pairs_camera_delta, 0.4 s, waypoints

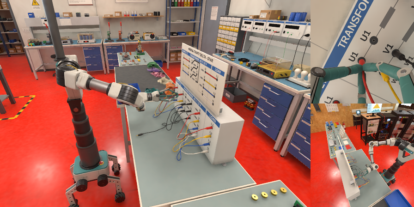R 168 -68 1371, 98 -8 20, -2 88 47, 1, tips 0 -5 199, 6 3 200, -8 4 199. Base. Camera 1619, -1 -88 -48

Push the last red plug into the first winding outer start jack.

position x=+13 y=-4 z=+0 grip=-1 thumb thumb_x=+0 thumb_y=+9 thumb_z=-4 index index_x=-15 index_y=-8 index_z=-7 middle middle_x=+14 middle_y=-8 middle_z=-6 | base forward=+0 left=+0 turn_left=+0.0
